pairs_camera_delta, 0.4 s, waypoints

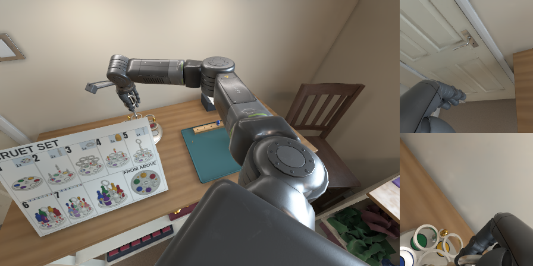R -306 -111 676, 10 69 72, -61 -53 59, 0, tips 15 37 124, 21 48 125, 4 55 125, -12 47 121, -27 50 110. L -581 33 150, -2 68 73, 81 44 -39, 96, tips 15 12 123, 21 -106 124, 4 -106 125, -13 -107 122, -28 -104 102. Base. Head -54 46. Camera 604, 2 -68 -73

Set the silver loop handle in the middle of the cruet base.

R: position x=+0 y=+2 z=+2 thumb thumb_x=-2 thumb_y=+10 thumb_z=-4 index index_x=+0 index_y=+1 index_z=+0 middle middle_x=+0 middle_y=-5 middle_z=-2 ring ring_x=+0 ring_y=-1 ring_z=+0 little little_x=+0 little_y=+0 little_z=+0 | L: position x=+0 y=+0 z=+0 | base forward=+0 left=+0 turn_left=+0.0
